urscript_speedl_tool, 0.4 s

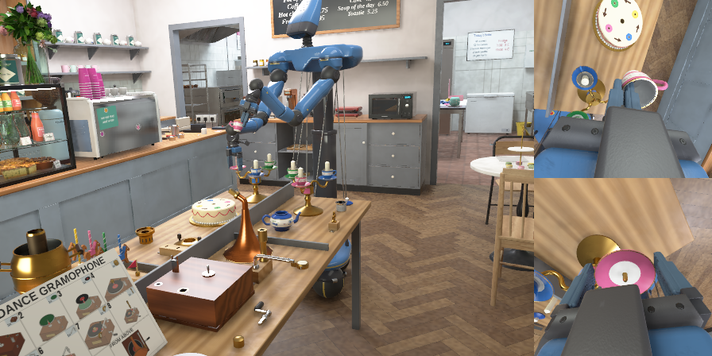R -210 516 2518, 2 100 0, -60 1 80, 93. L -141 251 2359, -37 89 -26, -91 -29 30, 6. Base. Camera 709, -1 23 97, 100 5 0

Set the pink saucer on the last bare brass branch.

speedl(in_tool([0.000, 0.001, 0.033, 0.00, 0.00, 0.00]), a=5) # right
rq_move(0) # right
speedl(in_tool([0.000, 0.000, 0.000, 0.00, 0.00, 0.00]), a=5) # left
rq_move(244) # left
set_base([0.000, 0.000, 0.000])
